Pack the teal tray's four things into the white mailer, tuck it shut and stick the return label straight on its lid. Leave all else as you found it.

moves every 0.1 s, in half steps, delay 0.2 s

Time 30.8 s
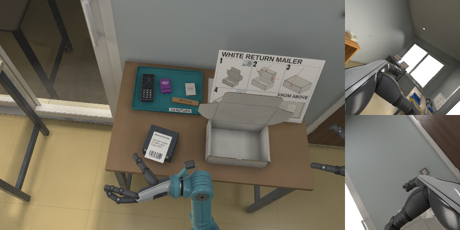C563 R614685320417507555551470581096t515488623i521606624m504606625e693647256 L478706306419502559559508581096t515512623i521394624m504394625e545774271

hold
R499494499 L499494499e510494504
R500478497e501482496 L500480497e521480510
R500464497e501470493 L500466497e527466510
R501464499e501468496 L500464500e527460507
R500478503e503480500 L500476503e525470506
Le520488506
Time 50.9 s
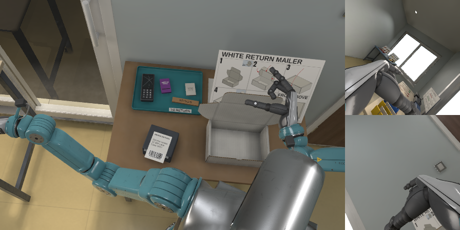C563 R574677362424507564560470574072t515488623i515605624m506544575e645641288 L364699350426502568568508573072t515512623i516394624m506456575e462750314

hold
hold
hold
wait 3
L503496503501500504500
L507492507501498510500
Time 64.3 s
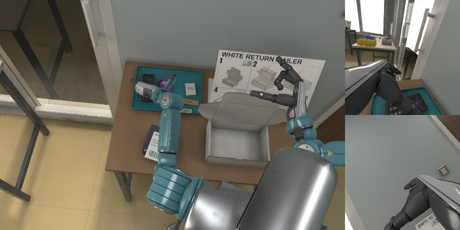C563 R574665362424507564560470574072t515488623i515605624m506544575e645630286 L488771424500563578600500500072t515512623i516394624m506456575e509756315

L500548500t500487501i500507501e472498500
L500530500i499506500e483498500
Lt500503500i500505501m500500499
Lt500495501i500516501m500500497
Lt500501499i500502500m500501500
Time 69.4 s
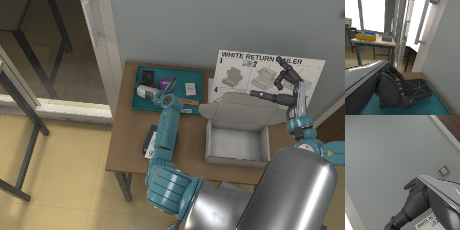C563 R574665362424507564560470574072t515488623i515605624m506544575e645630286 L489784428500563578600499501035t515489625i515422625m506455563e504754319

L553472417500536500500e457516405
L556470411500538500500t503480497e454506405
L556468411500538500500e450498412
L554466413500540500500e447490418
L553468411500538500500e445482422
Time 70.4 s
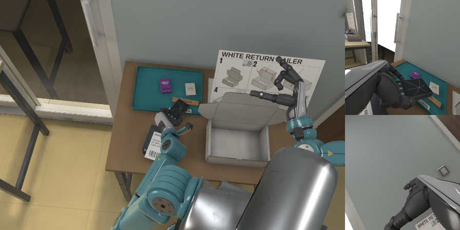C563 R574665362424507564560470574072t515488623i515605624m506544575e645630286 L518770382546564562580500440035t516489624i515422625m506455563e481753277

L571492427500540500500e462470476
L582492444499540499500e470484504
L594492461499538499500e486502531
L602492475500538500500e501516552
L608492487500538500500e512524569
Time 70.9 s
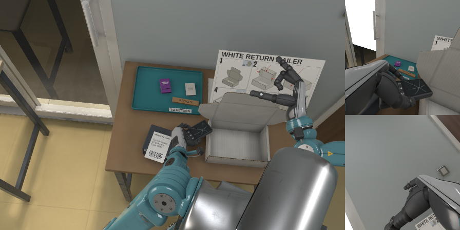C563 R574665362424507564560470574072t515488623i515605624m506544575e645630286 L535768363563564544557500418035t516489624i515422625m506455563e471745267

L606498496500540500500
L603508502499540501500
L596526506499536504500
L585544509497532508500
L565562509496522518500
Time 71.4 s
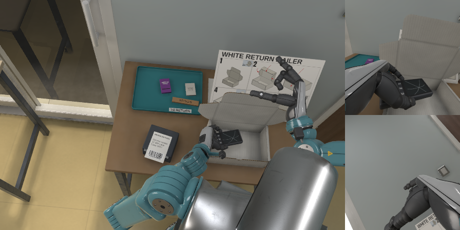C563 R574665362424507564560470574072t515488623i515605624m506544575e645630286 L566768359574565517522500402035t516489624i515422625m506455563e475751285

L542574509496510530500e549518541
L525572506497502531500e545514526
L516560504498500524500
L507544504498500513500
L501532501500500506500
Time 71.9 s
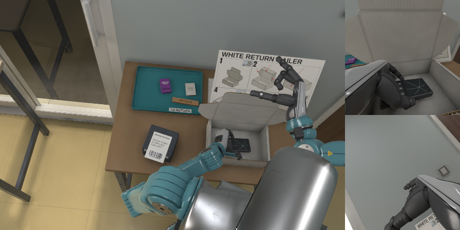C563 R574665362424507564560470574072t515488623i515605624m506544575e645630286 L579784360562578505509499400035t516489624i515422625m506455563e487756298

L500518500t500480498
L500508500499500501500
hold
hold
hold
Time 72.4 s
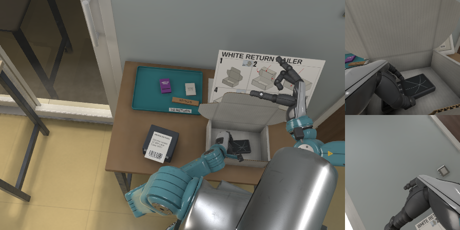C563 R574665362424507564560470574072t515488623i515605624m506544575e645630286 L580792361557582505509499400036t516490625i515423625m506455563e490757298

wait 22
Lt500482498i501516497
Lt500493499i500507499
Lt500501500i500499500
Lt500501500
Lt500502500i500499500
Lt500502500i500498500
Lt500504500i500495500m500500501
Li500493500m500501505
Lt500501500m500502507
Lt500499500m500501507
Lt500498500m500500506
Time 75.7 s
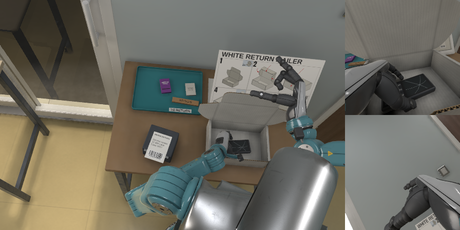C563 R574665362424507564560470574072t515488623i515605624m506544575e645630286 L580792361557582505509499400044t515495624i515416625m506456565e490757298

hold
L500498500m500499503
L487480501
L470454504t500502500i500498500m500500501
L450436504t500507500i500493500
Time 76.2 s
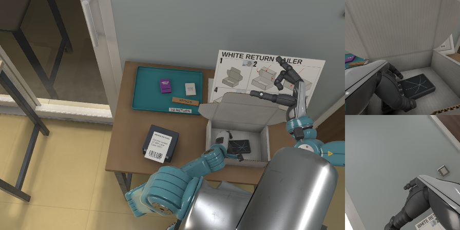C563 R574665362424507564560470574072t515488623i515605624m506544575e645630286 L580792361557582505509499400043t515493624i515413625m506457573e490757298

L436428504t500512500i500488500e436474515
L425432504500500497500e422464512
L417440504500498494500i500495500e412454505
L407460505500498494500e404440494
L402478512501498496500e401426488
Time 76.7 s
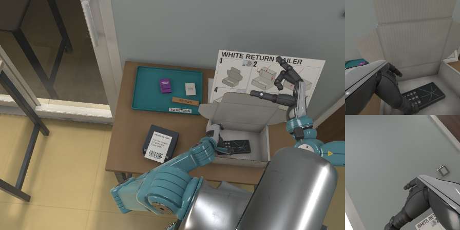C563 R574665362424507564560470574072t515488623i515605624m506544575e645630286 L566776362558582505509500400060t515504624i515402625m506457574e476751300

L402492526500498494500e410420491
L406504539500500494500e425422498
L415510556501500496500e442430509
L423514567501498496500e460440522
L432516576500498494500
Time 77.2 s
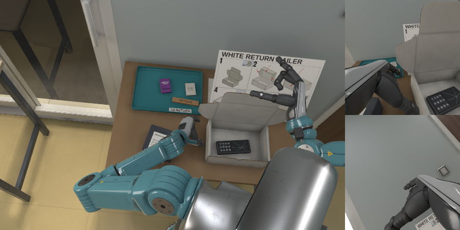C563 R574665362424507564560470574072t515488623i515605624m506544575e645630286 L540770367562578506511499401062t515506624i515401625m506457574e452732299

L437518582500498494500
L443520587501498496500
L448520590500498497500
L453518592500498497500
L457518590501498496500
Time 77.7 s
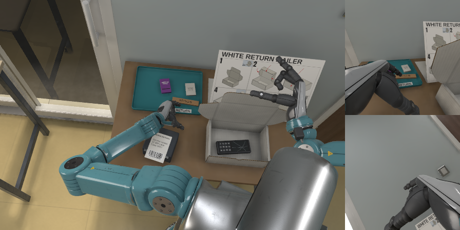C563 R574665362424507564560470574072t515488623i515605624m506544575e645630286 L524774385565575507511499401062t515506624i515401625m506457574e445718309

L466514573
L477508551501498499500
L484508535e513494524
L487508530
L484508532500498500500
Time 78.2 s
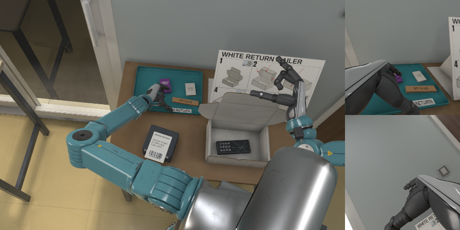C563 R574665362424507564560470574072t515488623i515605624m506544575e645630286 L513778407568573508512499401062t515506624i515401625m506457574e449710326

L481506541e517516514
L474510559500500497500e532558504
L467516575501500496500
L468516573501500496500
L474512562
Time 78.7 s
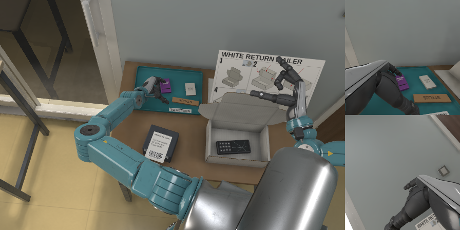C563 R574665362424507564560470574072t515488623i515605624m506544575e645630286 L508780419568573509514499401062t515506624i515401625m506457574e454714331

L484508538501498499500
L493504516
hold
hold
hold
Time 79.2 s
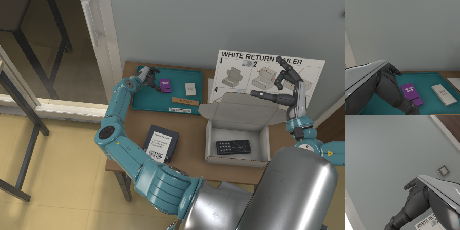C563 R574665362424507564560470574072t515488623i515605624m506544575e645630286 L502783432571570509514499401062t515506624i515401625m506457574e467725336

hold
hold
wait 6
L516516502
L528530503
L528536503
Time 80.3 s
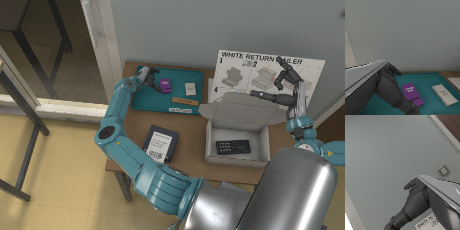C563 R574665362424507564560470574072t515488623i515605624m506544575e645630286 L502783432570571510514500401062t515506624i515401625m506457574e467725336

L520534503t500497500i500503500
L511532500t500495500i500505500
L504528501t500495500
L501518501t500495500i500504500
Lt500495500i500504500
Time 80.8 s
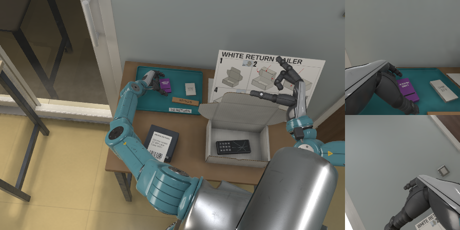C563 R574665362424507564560470574072t515488623i515605624m506544575e645630286 L508792433570570510514500401057t515503625i515404626m506457574e475730338

Lt500495500i500504500
Lt500496500i500504500
Lt500499500i500501500
Lt500496500i500504500m500500499
Lt500491501i501509501m500500497
L500496500t500489500i501511500
L499482501m500500497
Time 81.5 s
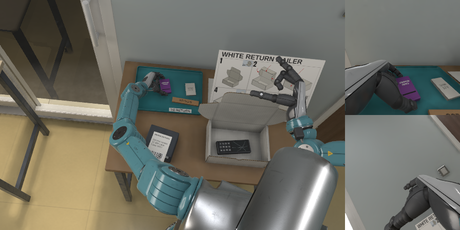C563 R574665362424507564560470574072t515488623i515605624m506544575e645630286 L508794433570571510514500401049t516497624i515409625m506457574e477731339

L499468501t500489500i500511500m500500497
L500460500m500500497
L500462497t501489500m500500497
L500478497
L500492500m500500497
